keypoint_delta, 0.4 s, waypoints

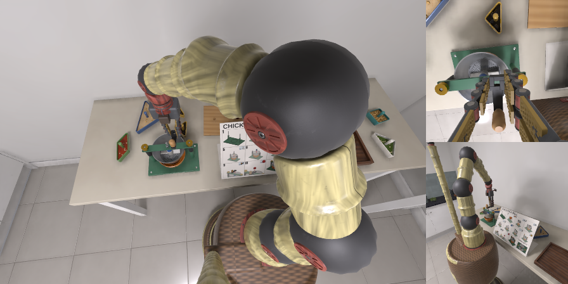R -156 638 378, 0 100 1, 100 0 3, 25. Camera 873, 0 89 46, 100 0 0

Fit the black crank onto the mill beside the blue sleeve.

R462500463522499497472500499
